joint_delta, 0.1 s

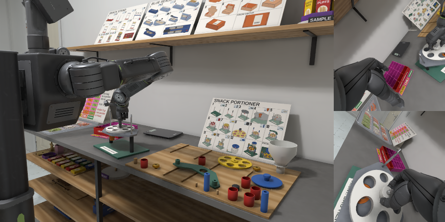R joints 101 16 -118 101 61 -39 59, 510 59 135, 2 -2 -100, 71 70 0, 16, tips 14 19 104, 14 56 105, 5 38 53, -9 35 47, -18 35 43. L joints 120 76 -103 108 95 -66 10, 503 322 331, 0 0 -100, -92 39 0, 54, tips 13 6 104, 12 -85 105, 5 -36 62, -8 -34 55, -18 -32 50. Torso joints 752. Base. Camera -448 -795 420, 85 50 -16, 51 -86 1

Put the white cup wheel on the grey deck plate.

R495500500498494501503485t501516496i502484495m500500500r500500500l500500500 L500501500501500500500501t500500500i500500500m500500499r500500500l500500500 B500500500
